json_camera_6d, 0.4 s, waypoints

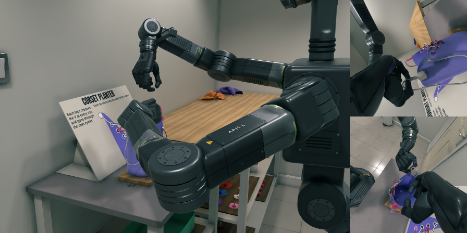R -70 -91 1155, 28 91 31, -42 40 -81, 6, tips 18 32 106, 18 63 108, 6 43 74, -10 41 66, -22 39 60. L -117 6 1060, -54 3 84, -83 16 -54, 0, tips 16 -38 104, 19 -53 108, 7 -45 63, -10 -43 56, -22 -41 51. Base. Camera 500, 1 -97 -25
{"right": {"position": [-0.070, -0.091, 1.155], "rotation": [0.866, -0.095, -0.491, -0.417, 0.405, -0.814], "gripper": 0.006, "thumb": [0.018, 0.032, 0.106], "index": [0.018, 0.063, 0.108], "middle": [0.006, 0.043, 0.074], "ring": [-0.010, 0.041, 0.066], "little": [-0.022, 0.039, 0.060]}, "left": {"position": [-0.117, 0.006, 1.060], "rotation": [0.149, 0.987, 0.064, -0.829, 0.160, -0.536], "gripper": 0.000, "thumb": [0.016, -0.038, 0.104], "index": [0.019, -0.053, 0.108], "middle": [0.007, -0.045, 0.063], "ring": [-0.010, -0.043, 0.056], "little": [-0.022, -0.041, 0.051]}, "base": [0.000, 0.000, 0.000]}

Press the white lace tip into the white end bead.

{"right": {"position": [-0.070, -0.091, 1.155], "rotation": [0.866, -0.096, -0.491, -0.417, 0.406, -0.813], "gripper": 0.006, "thumb": [0.018, 0.032, 0.106], "index": [0.018, 0.062, 0.108], "middle": [0.006, 0.044, 0.073], "ring": [-0.010, 0.041, 0.066], "little": [-0.021, 0.039, 0.060]}, "left": {"position": [-0.118, 0.018, 1.063], "rotation": [0.150, 0.987, 0.061, -0.829, 0.159, -0.537], "gripper": 0.000, "thumb": [0.020, -0.056, 0.094], "index": [0.023, -0.034, 0.093], "middle": [0.007, -0.045, 0.063], "ring": [-0.010, -0.043, 0.056], "little": [-0.021, -0.041, 0.052]}, "base": [0.000, 0.000, 0.000]}
